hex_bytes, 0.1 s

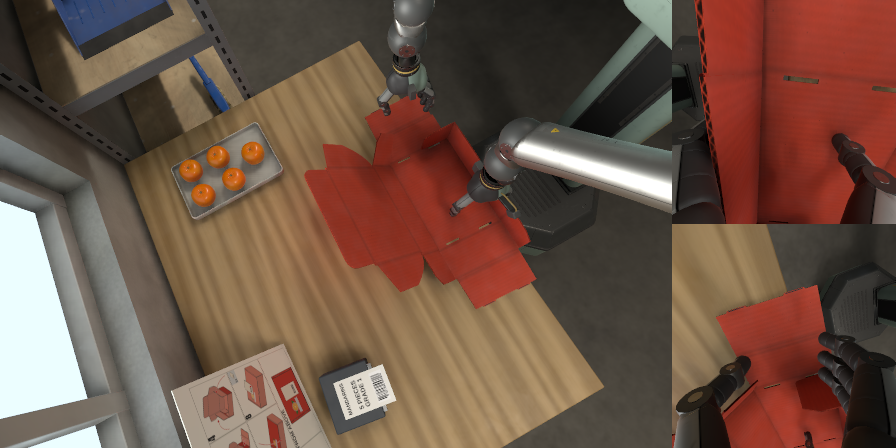R 88 854 560, 5 100 -2, 97 -5 23, 77, tips 0 -48 145, 23 47 147, 0 47 147, -23 48 146. L 258 918 317, 2 100 1, -89 2 -46, 106, tips 0 65 143, 23 -56 147, 0 -59 147, -23 -57 146. Base. Camera 1716, -10 96 28, 99 11 0

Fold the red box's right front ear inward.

8FD80E80A7967AF9CB3998007D280180083280180082E8018008337FF80080080080080080046D800800800800800800800800800800800800800800800
